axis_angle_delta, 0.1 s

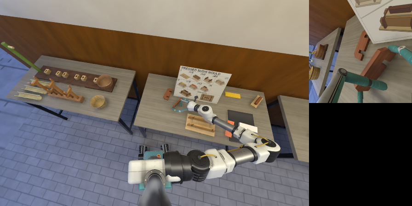R 542 -232 72, 61 59 -53, -38 -37 -85, 131, tips 0 53 154, 71 41 199, -70 40 200. Base. Camera 78 -14 1018, 43 -2 -90, -5 -100 -1

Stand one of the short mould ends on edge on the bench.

position: 0.0 0.0 0.0; rotation: -0.05 -0.52 -0.85 0.2; gripper: 11.6; thumb: 0.0 0.0 0.1; index: -0.8 -0.1 0.1; middle: 0.8 -0.2 0.1
base: 0.0 0.0 0.0
